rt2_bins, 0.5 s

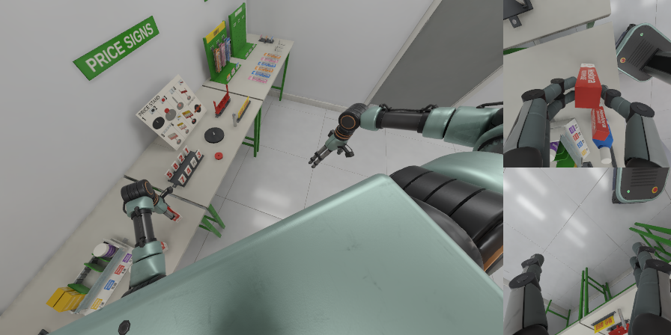R 358 -509 289, 0 0 -100, 0 100 0, 126, tips 0 -75 146, 12 74 147, -12 74 147. L 466 220 159, 0 0 -100, -90 -45 0, 28, tips 0 24 145, 12 -22 147, -12 -22 146. Base. Camera 115 -31 911, 46 -21 -86, -42 -91 0

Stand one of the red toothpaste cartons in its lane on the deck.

0 128 128 128 128 128 128 0 128 128 128 128 128 128 128 128 128 110 206 166 129 127 58 227 128 128 128 128 128 128 128 128 128 128 128 128
